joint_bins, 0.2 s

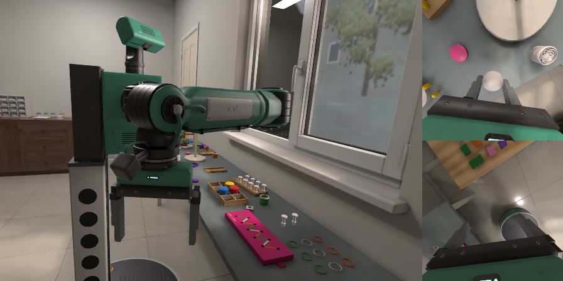R joints 93 34 87 118 88 90 137, 79 -681 264, 1 -1 -100, -95 32 -1, 110. L joints 65 91 -93 72 100 -62 -65, 388 792 73, 1 0 -100, -69 -72 -1, 46. Torso joints 655. Base. Camera 42 -1041 494, 32 93 -19, 95 -31 6

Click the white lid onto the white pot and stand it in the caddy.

128 128 128 128 128 128 128 255 129 140 135 166 112 124 158 78 128 128 128 128
